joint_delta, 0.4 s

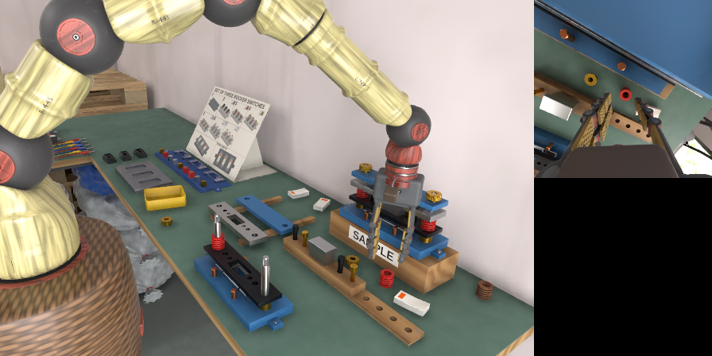R joints 4 37 25 67 0 51 -52, 732 -51 91, -1 0 -100, 74 -67 -1, 47. Torso joints 304. Base. Camera 248 -696 570, 28 88 -38, 96 -29 2

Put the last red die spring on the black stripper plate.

R503520502487502485511500 B500500500
